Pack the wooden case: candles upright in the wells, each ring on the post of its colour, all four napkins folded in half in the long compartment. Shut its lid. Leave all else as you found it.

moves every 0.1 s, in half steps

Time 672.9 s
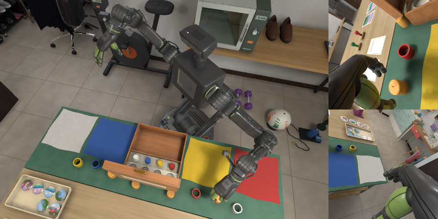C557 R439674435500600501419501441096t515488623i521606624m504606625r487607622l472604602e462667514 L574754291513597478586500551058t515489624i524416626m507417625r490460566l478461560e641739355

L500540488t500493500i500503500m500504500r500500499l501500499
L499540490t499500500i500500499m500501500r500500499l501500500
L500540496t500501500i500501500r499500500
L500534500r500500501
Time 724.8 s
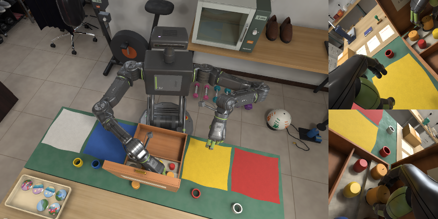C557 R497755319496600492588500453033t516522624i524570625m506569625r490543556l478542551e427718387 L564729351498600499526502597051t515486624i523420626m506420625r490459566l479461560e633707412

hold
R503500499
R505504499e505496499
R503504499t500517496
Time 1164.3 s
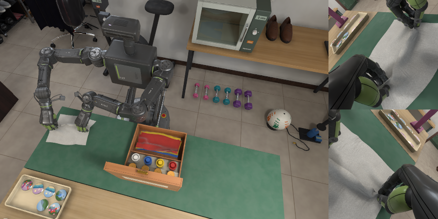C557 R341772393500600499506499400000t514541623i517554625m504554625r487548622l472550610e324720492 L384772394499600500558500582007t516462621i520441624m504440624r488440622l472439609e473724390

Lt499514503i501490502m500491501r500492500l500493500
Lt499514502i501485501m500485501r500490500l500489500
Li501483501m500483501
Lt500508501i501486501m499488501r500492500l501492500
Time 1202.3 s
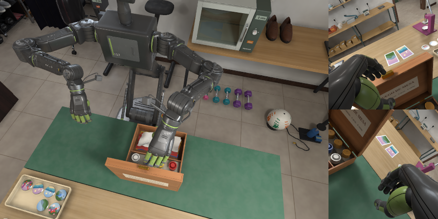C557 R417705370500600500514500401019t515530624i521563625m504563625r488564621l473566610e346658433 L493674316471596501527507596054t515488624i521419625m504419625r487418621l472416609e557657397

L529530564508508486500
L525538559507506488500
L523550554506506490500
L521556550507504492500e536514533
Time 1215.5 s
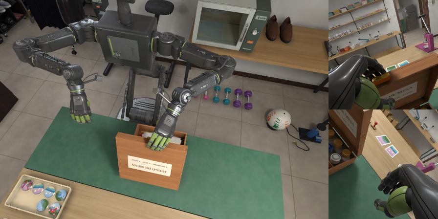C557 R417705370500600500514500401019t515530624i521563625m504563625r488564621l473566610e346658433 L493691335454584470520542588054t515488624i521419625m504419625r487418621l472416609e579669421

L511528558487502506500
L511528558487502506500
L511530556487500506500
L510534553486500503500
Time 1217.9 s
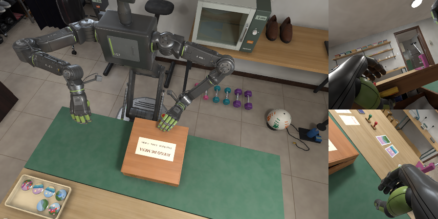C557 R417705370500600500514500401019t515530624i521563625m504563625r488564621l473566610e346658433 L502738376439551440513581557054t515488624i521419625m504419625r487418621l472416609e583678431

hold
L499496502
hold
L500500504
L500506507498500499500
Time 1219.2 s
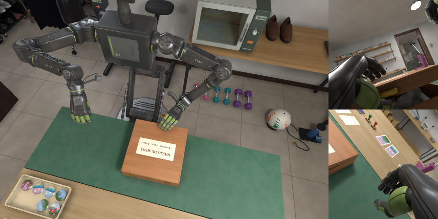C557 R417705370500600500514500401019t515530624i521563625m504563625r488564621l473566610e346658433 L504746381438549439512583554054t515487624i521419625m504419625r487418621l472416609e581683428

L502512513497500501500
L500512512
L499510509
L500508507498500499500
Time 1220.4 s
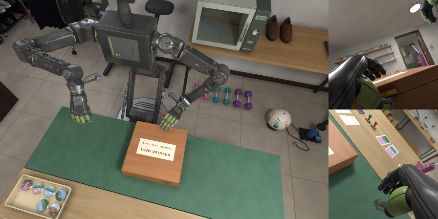C557 R417705370500600500514500401019t515530624i521563625m504563625r488564621l473566610e346658433 L505752386438547437512585552053t516487625i521419625m504419625r487418621l472416609e579689426

L504500521t499501500
L505498526
L503496523
hold
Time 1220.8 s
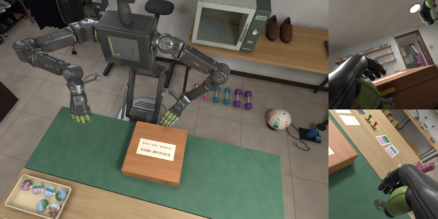C557 R417705370500600500514500401019t515530624i521563625m504563625r488564621l473566610e346658433 L506752390438547437512585552054t515488625i521419625m504419625r487418621l472416609e579689427

hold
hold
Rt500492500i500508500m500508500r500508500l500509500 L508496517t500508500i500491500m500492500r500492501l500492499
Rt500480500i500520500m500520500r500518501l499520500 L518492532501500498500t500520500i500480500m500480500r500484500l500483495
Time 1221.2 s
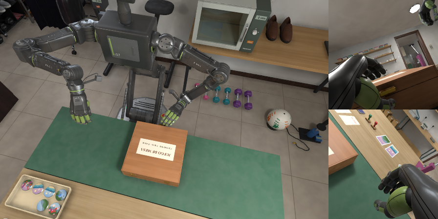C557 R417705370500600500514500401027t515526625i521568625m504568625r487569621l473571610e346658433 L507752392438547437512585552063t515492625i521414626m504414625r487413622l472411609e580689428

Rt500470500i500529501m500526501r500526501l499524499 L529482537504498498500t501521499i500478499m500477500r500481500l500483493
Rt500466499i500530500m500531501r500527501l499528493 L537472532508494495500t500516498
Ri500520499m500523500r500520500l501517494 L541462518513490494500t500507498i500494499r500493500l500494497
Rm500515499r500513499l501510495 L542456504517488492500m500498500r500495500
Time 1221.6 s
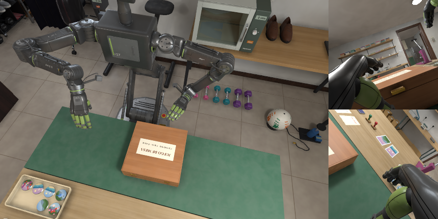C557 R417705370500600500514500401096t515490624i521601625m504602626r487600623l472601604e346658433 L515746397444554438512580559096t515512623i521394624m504394625r487396622l472398604e585679435

Rt500496499i500506499r500509499l500505497 L543452498517486492500r500496500
L546452498518486490500
L544452496518486490500
L544452494517486492500e500418566
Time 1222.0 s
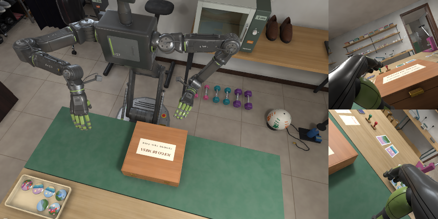C557 R417705370500600500514500401096t515488623i521604625m504606626r487606622l472605602e346658433 L526737396455567441511570570096t515512623i521396625m504394625r487393622l472396603e588661451

L541452487519486493500
L540454480519486493500
L536458480516488493500
L533460480515490495500e484464577
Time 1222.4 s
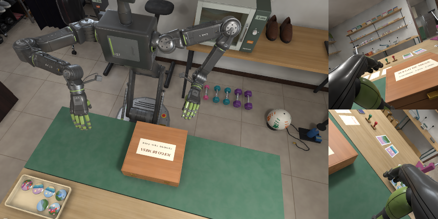C557 R417705370500600500514500401096t515488623i521604625m504606626r487607622l472605602e346658433 L535728392464577447507559580096t515512623i521396625m504394625r487393622l472396603e586646463

L532464482515490495500e486490597
L531464484515488495500e484494579
L527466486514490497500
L521474489511492497500
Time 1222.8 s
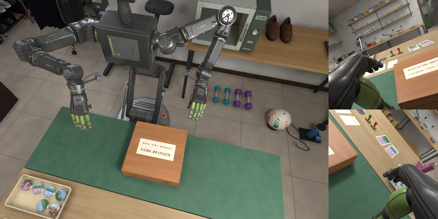C557 R417705370500600500514500401096t515488623i521604625m504606626r487607622l472605602e346658433 L542721388470583453503550586096t515512623i521396625m504394625r487393622l472396603e582643479

L512482491507494497500
hold
hold
hold
hold
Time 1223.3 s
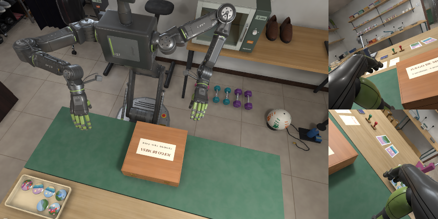C557 R417705370500600500514500401096t515488623i521604625m504606626r487607622l472605602e346658433 L543720387471584454501549587096t515512623i521396625m504394625r487393622l472396603e581640480

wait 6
L499496502
hold
hold
hold
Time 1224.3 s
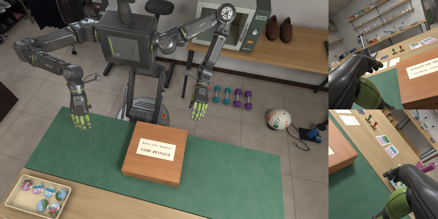C557 R417705370500600500514500401096t515488623i521604625m504606626r487607622l472605602e346658433 L543720387471584454501549587096t515512623i521396625m504394625r487393622l472396603e581640480

hold
hold
hold
hold
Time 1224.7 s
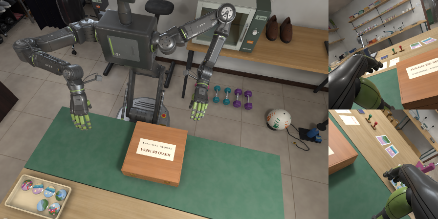C557 R417705370500600500514500401096t515488623i521604625m504606626r487607622l472605602e346658433 L543720387471584454501549587096t515512623i521396625m504394625r487393622l472396603e581640480

done
